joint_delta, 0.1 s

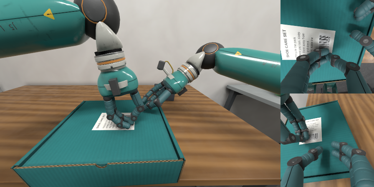R joints 52 36 -35 88 -88 72 -135, 484 -23 910, -3 75 -66, 99 -4 -9, 19, tips 0 -19 145, 12 17 147, -12 18 147. L joints 70 38 -58 107 -106 90 -8, 408 31 899, 3 -17 -98, 7 -98 18, 0, tips 0 4 144, 12 -4 146, -12 -5 145. Torso joints 484. Base. Head 0 24. Camera 200 0 1075, 91 0 -40, 0 -100 0

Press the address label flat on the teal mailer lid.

R501499500498500501499502t500500500i500500500m500504501 L504487495491496499503500t500499500i500501500m500501500
